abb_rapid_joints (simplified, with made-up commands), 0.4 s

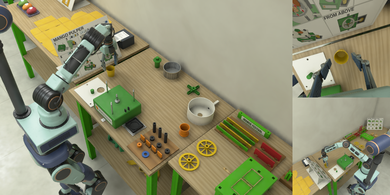R joints -9 62 37 71 -37 59 -39, 570 297 869, -1 0 -100, 100 -2 -1, 80. Torso joints 383. Base. Camera -288 -1111 2264, 44 53 -72, 77 -64 0
MoveAbsJ [-8.6,61.6,36.7,70.9,-37.3,59.5,-39.4], v10, fine, tool0;
g_MoveTo 79.8;
Set_torso [383.1];
Set_base [0.0,0.0,0.0];

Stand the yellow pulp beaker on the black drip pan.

MoveAbsJ [-9.3,62.9,35.7,71.1,-38.1,57.8,-38.7], v50, fine, tool0;
Set_base [-0.1,0.1,0.0];
